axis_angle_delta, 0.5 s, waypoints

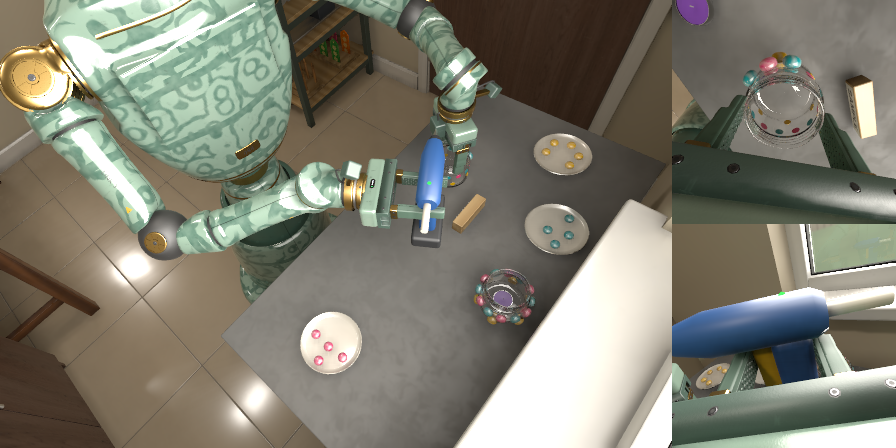R 564 175 1036, 73 68 1, 68 -73 0, 51. L 425 345 886, -1 -1 -100, 93 -37 0, 77. Base. Camera 845 -118 1625, -50 19 -84, 57 80 -16

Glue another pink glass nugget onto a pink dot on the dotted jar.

right position: 0.0 0.0 0.0; gripper: 4.9
left position: 0.0 0.0 0.2; rotation: 0.44 0.67 -0.60 0.1; gripper: 7.2
base: -1.0 0.0 0.0
